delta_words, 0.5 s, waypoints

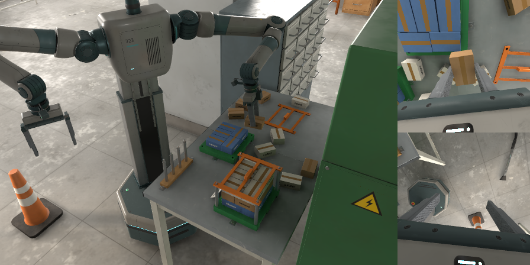R -581 787 969, 0 100 0, -90 0 -43, 128. L 229 941 1306, 14 99 -6, 41 0 91, 54. Base. Camera 1070, -3 61 79, 100 4 0

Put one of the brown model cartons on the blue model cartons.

R right 0 tipaway 0 L left 106 down 6 near 37 cw 8 close 10 B500500500
